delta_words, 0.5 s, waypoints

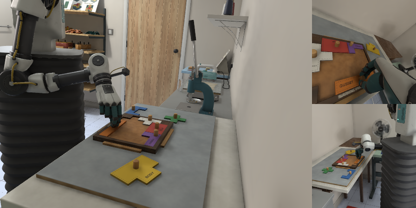R -131 315 752, 4 100 -3, 51 -4 -86, 8, tips 15 36 124, 23 59 126, 7 58 125, -10 42 56, -22 42 50. Base. Camera 1204, 2 30 95, 100 -8 0

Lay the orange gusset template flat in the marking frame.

R right 0 tipaway 0 open 8t500495500i500505500m500504500r500500501l500500500 B500500500
